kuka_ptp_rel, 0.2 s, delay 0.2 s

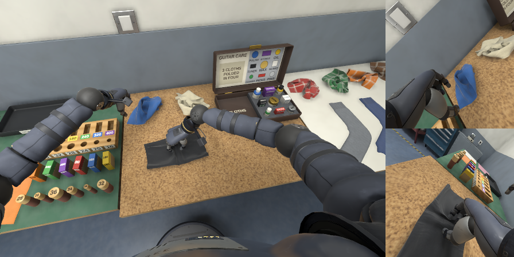R joints 51 20 -78 71 87 -53 -59, 490 9 15, 0 0 -100, -10 99 0, 14, tips 15 27 124, 15 68 125, 6 43 72, -10 40 63, -21 39 57. L joints 47 39 -55 88 36 -53 32, 652 202 143, 13 -3 -99, -97 22 -14, 32, tips 15 -14 124, 15 -79 125, 6 -44 74, -10 -40 66, -21 -39 60. Torso joints 811. Base. Head -8 55. Camera 121 -10 692, 57 -8 -82, -14 -99 0

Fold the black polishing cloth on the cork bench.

R: GRIP(24.8)
R: SET_thumb({thumb_x 0.3, thumb_y 2.2, thumb_z -0.1})
R: SET_index({index_x 0.6, index_y -0.6, index_z -0.4})
R: SET_ring({ring_x 0.0, ring_y -0.1, ring_z 1.6})
L: GRIP(32.1)
